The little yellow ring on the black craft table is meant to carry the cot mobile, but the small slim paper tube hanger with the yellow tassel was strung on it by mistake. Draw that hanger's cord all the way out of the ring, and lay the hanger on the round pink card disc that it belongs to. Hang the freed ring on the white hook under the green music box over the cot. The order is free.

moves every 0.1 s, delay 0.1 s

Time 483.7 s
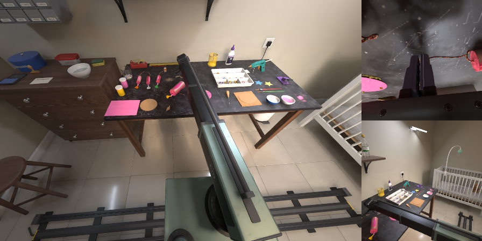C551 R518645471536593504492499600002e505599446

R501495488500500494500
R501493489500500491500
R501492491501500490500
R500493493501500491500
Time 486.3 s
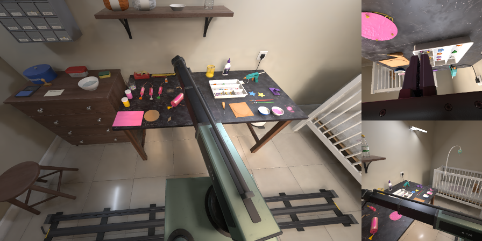C551 R518640465555584504493500600002e497600438

R500474500e500479499
R500474500e500478499
R500474500e500479499
R500473500e500479499
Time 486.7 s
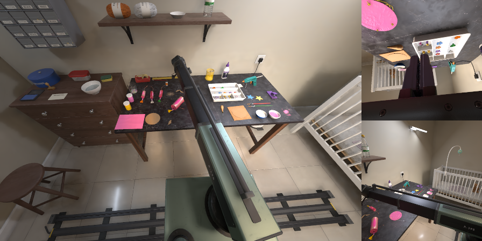C551 R518640465554584504493500600002e497600438

R500473500e499478499
R500473500e500478499
R500474500e500478499
R500474500e500479499
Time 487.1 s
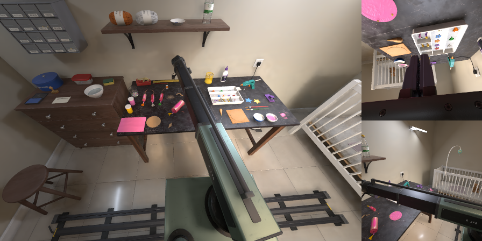C551 R518640465555584504493500600002e497600438

R500474500e500479499
R500474500e500478499
R500476500e501479499
R500480500e503479499
